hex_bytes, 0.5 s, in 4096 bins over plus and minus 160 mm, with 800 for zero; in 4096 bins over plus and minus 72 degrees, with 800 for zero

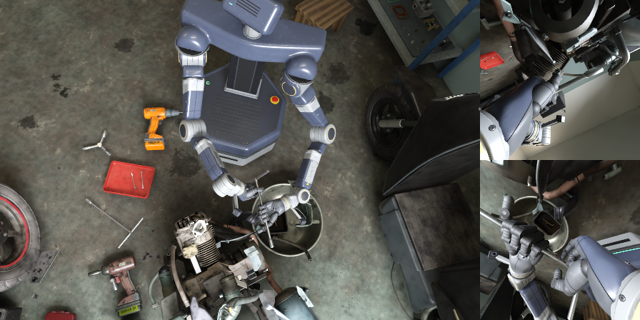R 236 1255 359, 94 26 21, -26 97 -6, 11, tips 17 28 106, 17 66 108, 7 43 73, -10 40 63, -22 40 56. L 219 1209 230, -55 -71 -43, 69 -68 24, 0, tips 54 -100 78, 23 -47 56, 5 -45 53, -13 -42 47, -29 -42 44. Base. Camera 1641, 10 92 37, 99 -11 0

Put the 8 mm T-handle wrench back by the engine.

8567FC806800800800E218008008008008008008008008008017FE8277F8802827800800800800800800FFF800800800800800800800800800800800800800800800800800800
